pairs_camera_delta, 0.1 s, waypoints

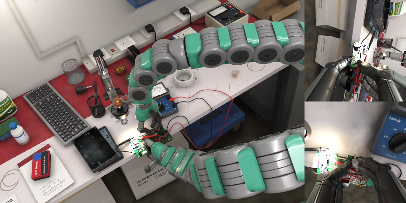R -3 102 1308, 17 64 75, 72 -59 35, 11, tips 0 -15 145, 12 13 147, -12 13 147. L -16 174 1276, -45 -8 89, -48 -82 -31, 0, tips 0 10 144, 12 -4 147, -12 -4 147. Camera 1069, -16 -64 -75

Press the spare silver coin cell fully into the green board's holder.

R: position x=-1 y=-5 z=-6 rotation rx=+0.2 ry=-0.6 rz=-0.2 grip=-1 thumb thumb_x=+0 thumb_y=+0 thumb_z=+0 index index_x=+0 index_y=+0 index_z=+0 middle middle_x=+0 middle_y=+0 middle_z=+0 | L: position x=+0 y=+0 z=+0 rotation rx=-0.2 ry=+0.1 rz=-0.1 grip=+1 thumb thumb_x=+0 thumb_y=-22 thumb_z=-12 index index_x=+0 index_y=+20 index_z=-11 middle middle_x=+0 middle_y=+20 middle_z=-11
